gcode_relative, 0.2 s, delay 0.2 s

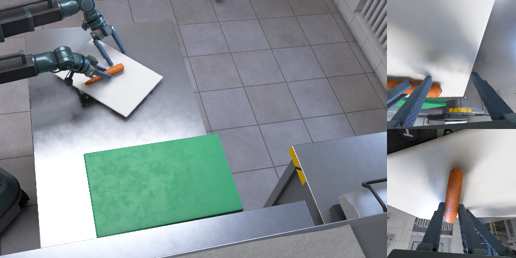R 518 562 46, 25 63 -73, -93 37 0, 25. L 494 663 38, 65 -3 -76, -1 100 -6, 79. Camera 1275 -403 1473, -20 54 -82, 85 51 13

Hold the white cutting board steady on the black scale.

T1 G91 G1 X-0.4 Y0.1 Z-0.6 A0.0 B0.0 C0.0 S0.0
T2 G91 G1 X0.0 Y0.0 Z0.0 A0.0 B0.0 C0.0 S77.0
